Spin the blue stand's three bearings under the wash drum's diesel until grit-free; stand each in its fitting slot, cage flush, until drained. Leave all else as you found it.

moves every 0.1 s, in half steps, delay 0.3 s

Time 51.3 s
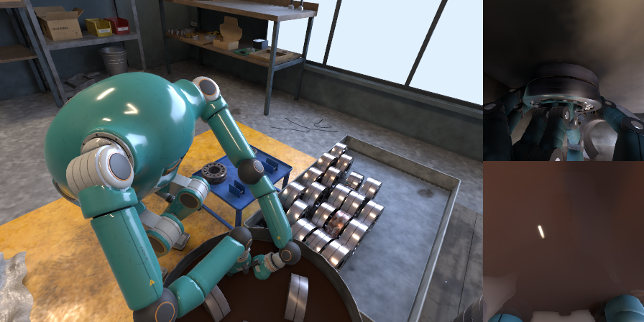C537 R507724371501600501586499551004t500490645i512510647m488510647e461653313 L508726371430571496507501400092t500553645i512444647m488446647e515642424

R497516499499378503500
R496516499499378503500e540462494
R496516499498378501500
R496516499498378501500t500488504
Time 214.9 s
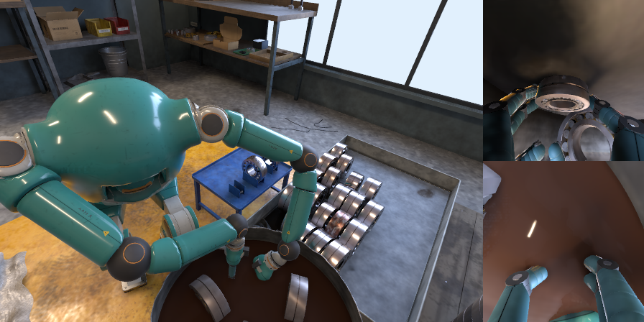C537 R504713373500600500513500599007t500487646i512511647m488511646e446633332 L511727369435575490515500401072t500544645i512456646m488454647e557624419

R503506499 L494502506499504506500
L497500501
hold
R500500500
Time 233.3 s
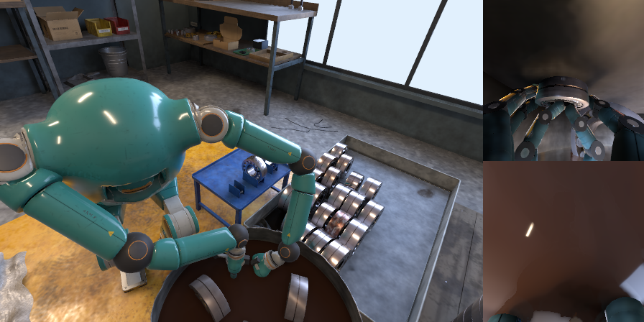C537 R505724373500600500514500599003t500490645i512510646m488511647e443641340 L508727372430571495507500400072t500543645i512455646m488454647e556625418

R497516501503600499500
R497516501503618499500
R498516499501620498500i500515504e489518515
R499516497500618500500t500476506e491516516
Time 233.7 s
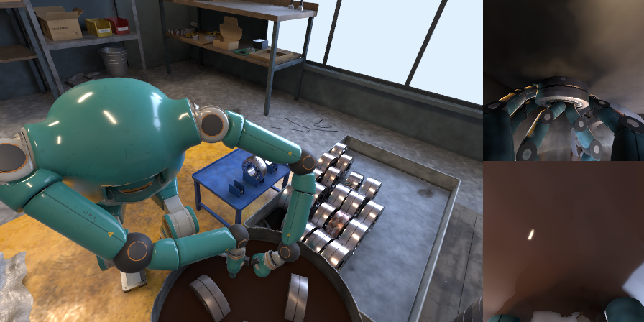C537 R505724373500600500542500591004t500490644i512510646m488511647e441643341 L508727372430571495507500400072t500543645i512455646m488454647e556625418

R499516497500590500500i500516504e491514516
R500516496500502500500e498504503
R500516496499420497500e506492494
R499516497499386497500i500517505e508488491
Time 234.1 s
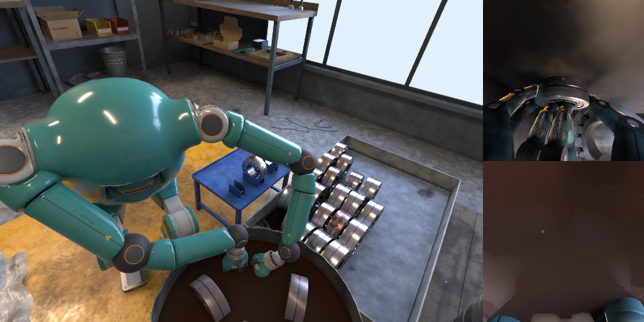C537 R505724373499600501596500527004t500489644i512509646m488510646e439646343 L508727372430571495507500400072t500543645i512455646m488454647e556625418

R499516497498380499500t500477507e510486494
R499516497500378500500e510488494
R498516499500378500500i500518505e508488493
R500516500501378498500e507488495
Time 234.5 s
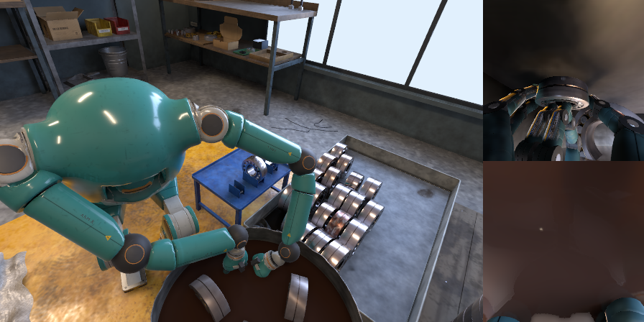C537 R505724373500600500568500573004t500489644i512509646m488511646e441643341 L508727372430571495507500400072t500543645i512455646m488454647e556625418

R500516500501378498500i500518505e506490497
R497516501501380498500e505490499
R497516501500380500500i500518505m500525505e505490499
R496516500500378500500e505492499
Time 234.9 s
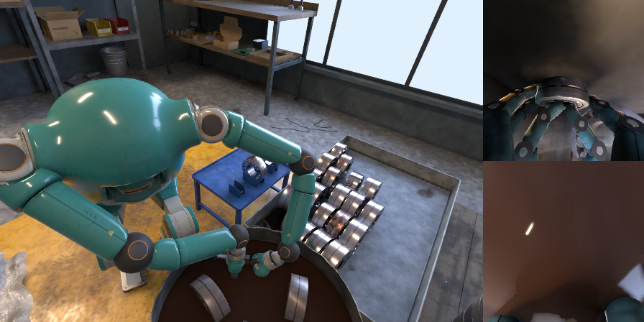C537 R505724373500600500485500599004t500490644i512510646m488511646e444639339 L508727372430571495507500400072t500543645i512455646m488454647e556625418

R496516500500408500500i500518505
R496516500502498501500
R496516500502578501500
R496516500503612499500
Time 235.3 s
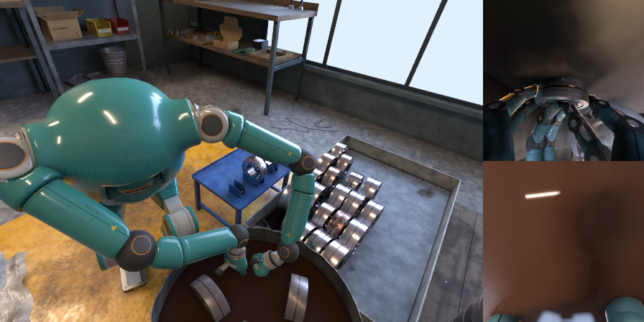C537 R505724373500600500415500553004t500490644i512511646m488511647e446636338 L507727372430571495507500400072t500543645i512455646m488454647e556625418

R496516500503618499500t500475507m500524505e487520506
R497516501503618499500e489518510
R496516502503620499500e488520512
R496516502503620499500e486522513
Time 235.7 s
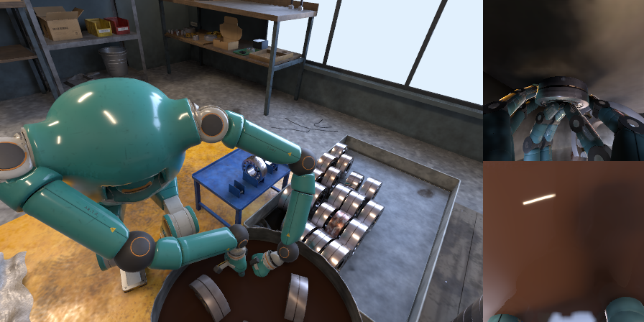C537 R505724373500600500456500590004t500490644i512511647m488512647e444639339 L508727372430571495507500400072t500543645i512455646m488454647e556625418

R499516502503620499500e487524514
R499516502503620499500m500523505e486524515
R500516500501620498500e485522514
R500516500501620498500t500474506e485522517
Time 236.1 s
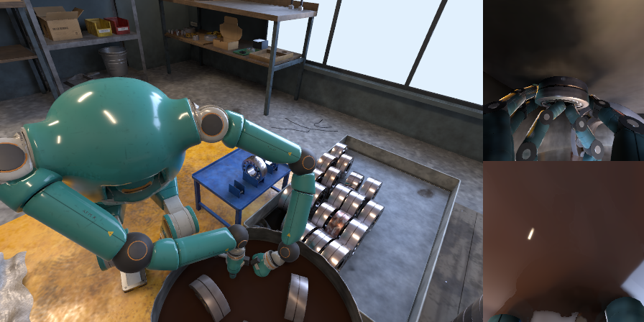C537 R505724373500600500542500591004t500491644i512511647m488512647e442642341 L508727372430571495507500400072t500543645i512455646m488454647e556625418

R501516498501590498500e487518514
R499516497501500498500m500523505e496504502
R499516497499420497500e504492493
R499516497499386497500i500518504m500523505e510488492
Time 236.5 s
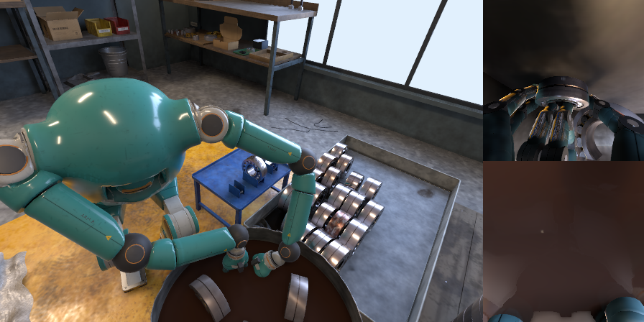C537 R505724373499600501596501527004t500490644i512511647m488512647e439646343 L509727372430571495507500400072t500543645i512455646m488454647e557625418

R501516498501380498500e510488492
R500516500500380500500e510488494
R500516500500378500500m500523505e509488496
R498516499501378498500e508488498
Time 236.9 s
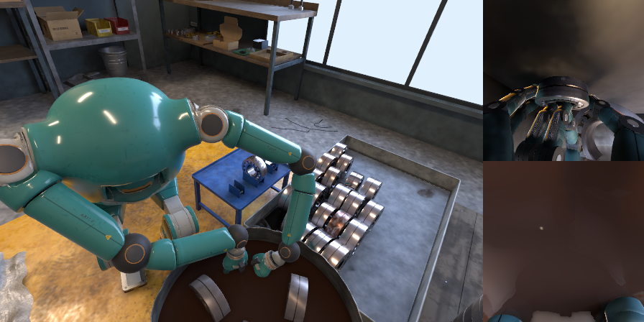C537 R505724373500600500560500580004t500490644i512511647m488511647e441642341 L508727372430571495507500400072t500543645i512455646m488454647e556625418

R497516501501378498500m500523505e506488497
R497516501500378500500i500519505
R497516501500378500500
R496516500500378500500i500519504
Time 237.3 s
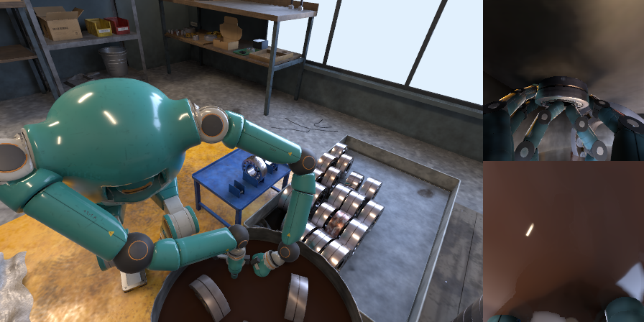C537 R505724373500600500486500599004t500490644i512511647m488511647e444639339 L508727372430571495507500400072t500543645i512455646m488454647e556625418

R496516500500408500500
R494516499502496501500i500518504
R494516499502578501500m500522504e494512506
R494516499502612501500e492516509
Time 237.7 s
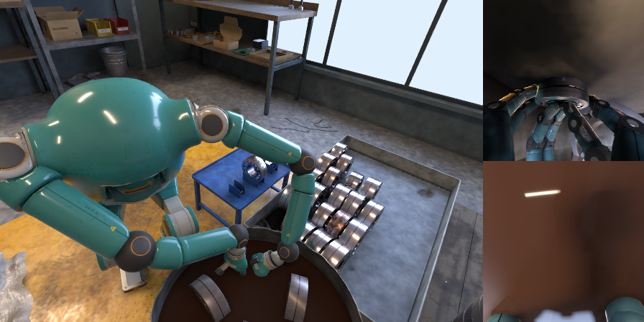C537 R505724373501600500413501549004t500490644i512512647m488511647e445636338 L507727372430571495507500400072t500543645i512455646m488454647e556625418

R496516500502618501500t500474507e488520512
R497516501503620502500e488522512
R496516502503606499500e488520512
R496516502503560499500i500517504e490514508
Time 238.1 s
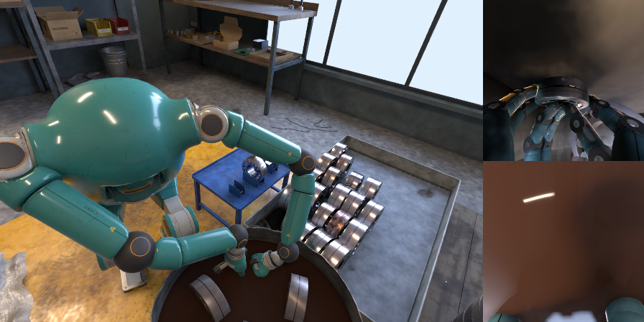C537 R505724373501600499466501594004t500490644i512512647m488511647e444638339 L508727372430571495507500400072t500543645i512455646m488454647e556625418

Re496510507
hold
Ri500516504
R496516502503516499500
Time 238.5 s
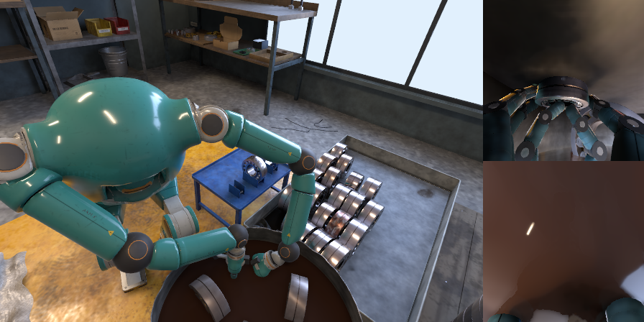C537 R505724373500600499513501599004t500490644i512512647m488511647e443640340 L508727372430571495507500400072t500543645i512455646m488454647e556625418

R497516501503560499500
R499516502503600499500m500521504
R498516503503616499500
R499516502504620498500e487520511
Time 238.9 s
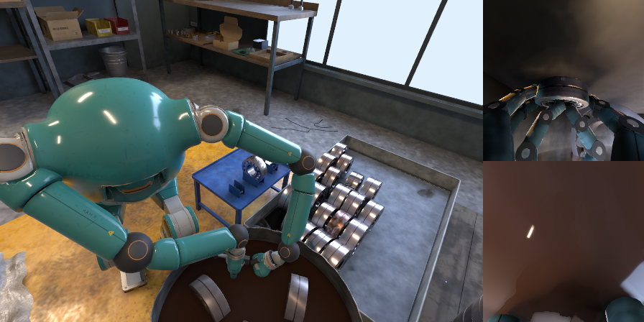C537 R505724372500600499533501594004t500490644i512512647m488511647e442641340 L508727372430571495507500400072t500543645i512455646m488454647e556625418

R499516502502620497500
R500516500502590497500
R501516498502500497500t500473507i500515505
R501516498501420498500
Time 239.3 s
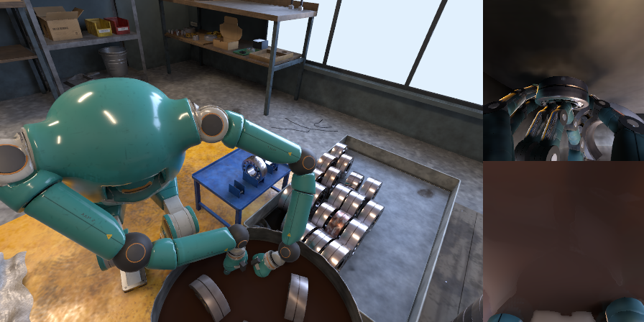C537 R505724373499600500589501545004t500490644i512512647m488511647e440645343 L508727372430571495507500400072t500543645i512455646m488454647e556625418

R501516498499386497500i500515504
R501518498499380497500e510486487
R500518500501378498500e509484489
R498518499501378498500m500521504e507488492
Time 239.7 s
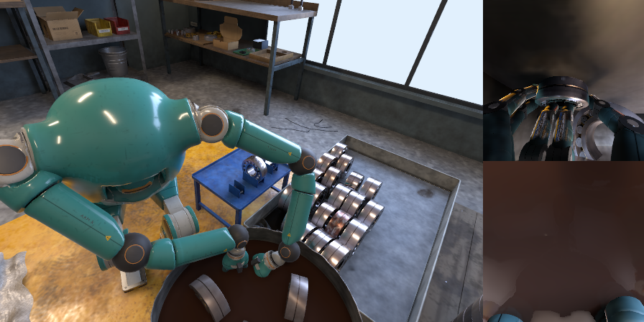C537 R505724373499600500583501556004t500490644i512511647m488511647e441644342 L508727372430571495507500400072t500543645i512455646m488454647e556625418

R498518499502378497500
R498518499501378498500
R498518499501378498500
R497518501503378499500i500515504
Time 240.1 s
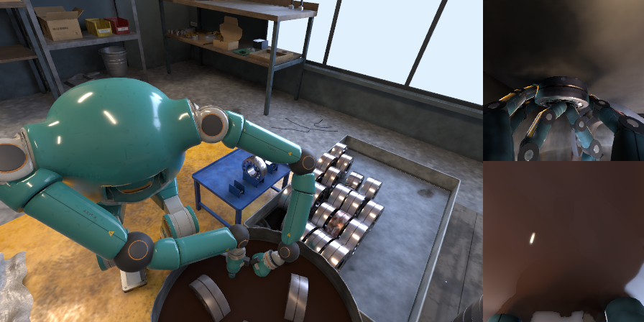C537 R505724373500600500497500600004t500490644i512511647m488511647e443640340 L508727373430571495507500400072t500543645i512455646m488454647e556625418

R496518500502378501500
R496518500502408501500e505492499
R496518500502498501500e499502502
R495518497502578501500i500514503e490514506
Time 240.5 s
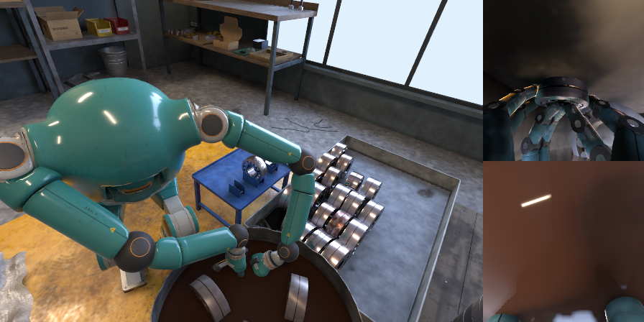C537 R505724373500600499420501560004t500490644i512511647m488511647e445637339 L507727372430571495507500400072t500543645i512455646m488454647e556625418

R494518499504612500500e486520508
R496518500504620500500e486522508
R495516501503620502500
R495516501503604502500
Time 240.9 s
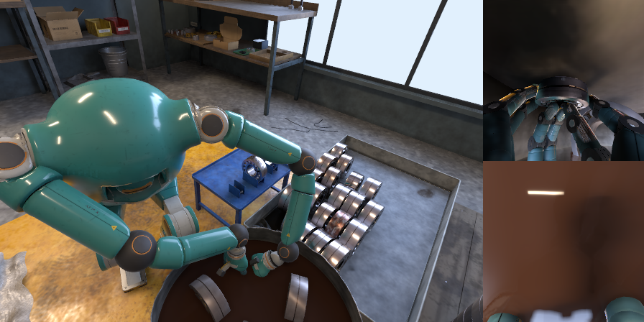C537 R505724373501600499436501577004t500490644i512511647m488511647e445637338 L507727372430571495507500400072t500543645i512455646m488454647e556625418

R496518502503560499500
R496518502503520499500t500474506
R496516502504504500500
hold
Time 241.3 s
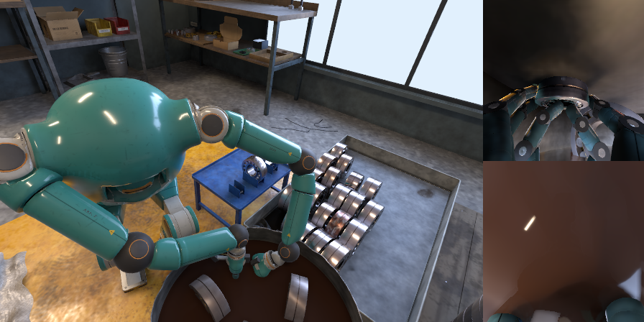C537 R505724373500600499512501599004t500490644i512511647m488511647e443640340 L508727372430571495507500400072t500543645i512455646m488454647e557625418

R496516502503514499500
R497516501503558499500t500474507
R497516501503600499500i500514504
R497516501504618498500e487520511
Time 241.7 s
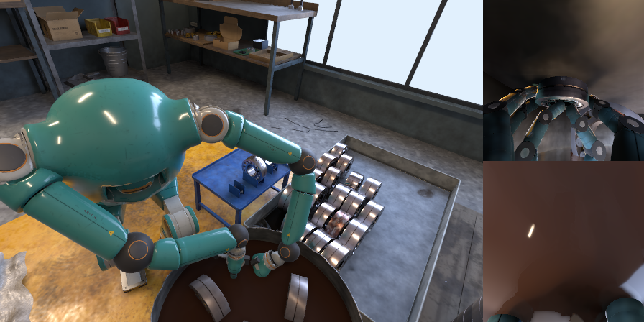C537 R505724373500600499518501598004t500490644i512511646m488511646e443641340 L508727372430571495507500400072t500543645i512455646m488454647e556625418

R499516502504620498500e487520511
R499516502504620498500t500475507e485522514
R499516502502590497500e486518513
R500516500501500498500e496506502
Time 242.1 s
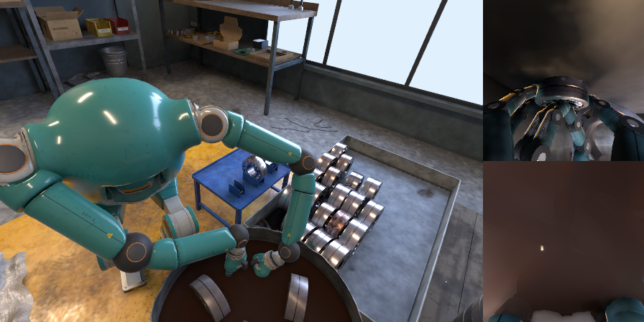C537 R505724373499600500584501555004t500490644i512511647m488511646e441644342 L508727372430571495507499400072t500543645i512455646m488454647e556625418

R500516500501420498500i500513504e504494493
R501516498500386496500e507490488
R501516498500380496500e506488490
R501516498501378498500m500522505e507490492
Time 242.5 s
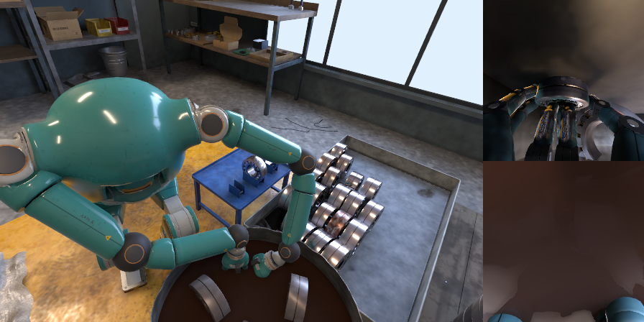C537 R504724373498600500593501537004t500490644i512511647m488510646e441644342 L508727372430571495507500400072t500543645i512455646m488454647e557625418

R501516498501378498500e508490493
R500516500501378498500e506488494
R498516499501378498500i500513503e505490496
R497516501503378499500e505492496
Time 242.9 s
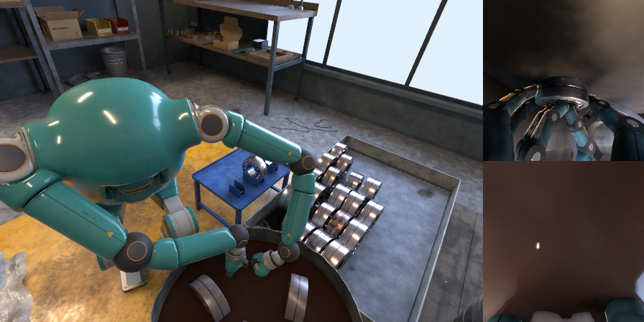C537 R505724373499600500530500595004t500490644i512511647m488511646e443640340 L508727373430571495507500400072t500543645i512455646m488454647e557625418

R497516501503378499500e505492496
R496516500502378501500e505492499
R496516500502408501500e502496501
R494516499502498501500e496506502
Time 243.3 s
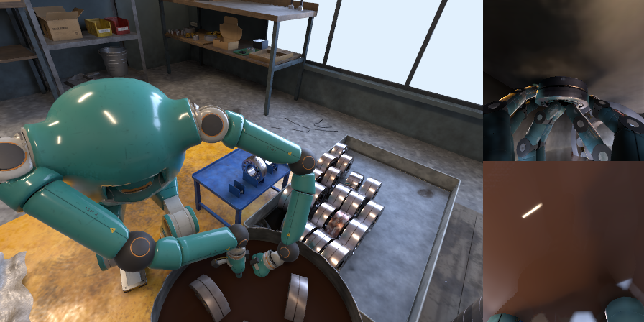C537 R505724373500600500435501576004t500490644i512511647m488511647e445637339 L507727372430571495507500400072t500543645i512455646m488454647e556625418

R494516499502578501500
R494516499503612502500
R496516500503618502500
R495516501502620501500i500512503
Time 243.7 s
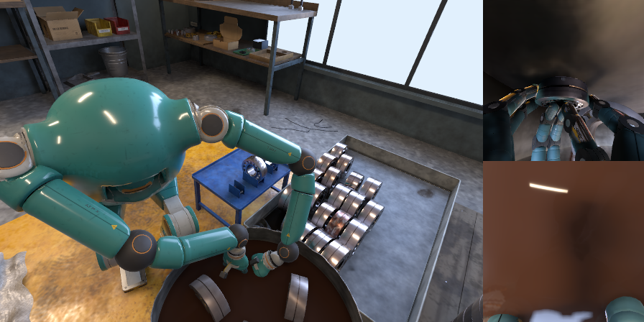C537 R505724373501600499429501570004t500490644i512511647m488511647e445637338 L507727372430571495507500400072t500543645i512455646m488454647e556625418

R496516502502606501500e489516510
R497516501504560500500
hold
R497516501503504499500
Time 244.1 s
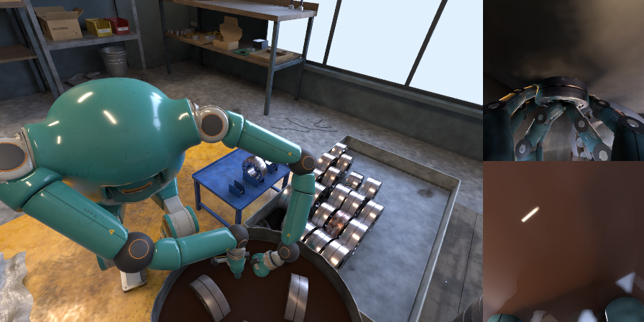C537 R505724373500600499497501600004t500490644i512511647m488511647e443640340 L508727372430571495507500400072t500543645i512455646m488454647e556625418

hold
hold
R497516501503548499500t500475506
R497516501503598499500
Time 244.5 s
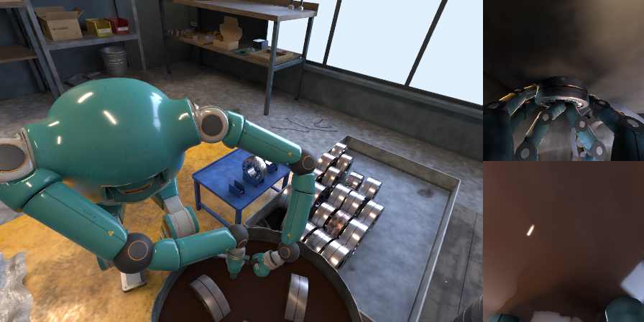C537 R505724373500600499515501599004t500490644i512511647m488511647e443640339 L508727372430571495507500400072t500543645i512455646m488454647e557625418

R499518502503616499500i500511503
R499516502503620499500e486520515
R499516502504620498500e486518513
R500516500502602497500m500523504e486518513
